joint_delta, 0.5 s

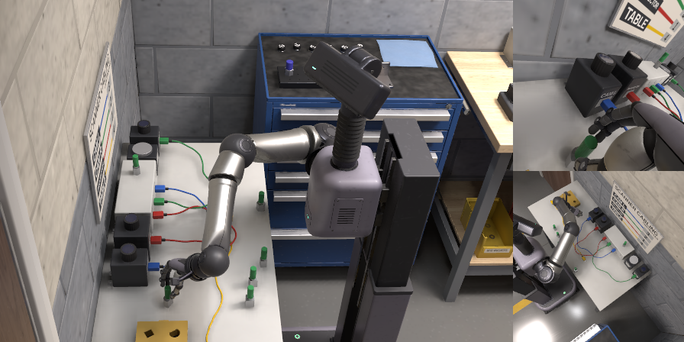R joints 110 -20 64 73 85 91 -20, 483 174 59, 32 15 -94, 44 -90 0, 29, tips 12 19 105, 20 60 105, 6 60 106, -8 34 55. Torso joints 726. Base. Camera 393 1214 1311, -8 -76 -64, -100 6 5

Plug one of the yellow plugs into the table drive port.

R525507531508566585588505t500497500i500502501m500502500r500500499
